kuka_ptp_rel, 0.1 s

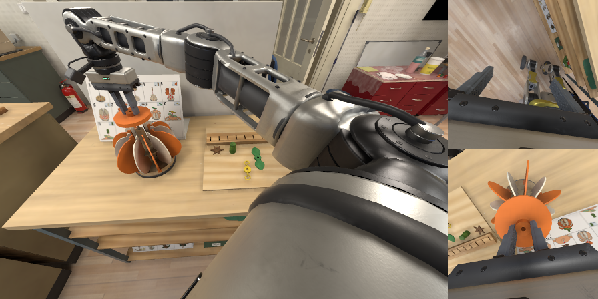R joints 97 15 -85 42 -91 99 -99, 605 -175 255, 1 -1 -100, 82 58 0, 27. L joints 113 71 -83 134 -64 105 -113, 280 250 302, 0 0 -100, 0 -100 0, 110. Torso joints 450. Base. Head -48 45. Camera 95 -60 505, 47 -52 -71, -74 -67 0

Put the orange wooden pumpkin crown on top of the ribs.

R: PTP_REL {A1 -1.03, A2 0.36, A3 -0.19, A4 0.72, A5 -0.24, A6 -1.01, A7 0.31}
R: GRIP(0.0)
L: PTP_REL {A1 -0.02, A2 -0.05, A3 -0.02, A4 -0.03, A5 -0.03, A6 -0.01, A7 0.01}
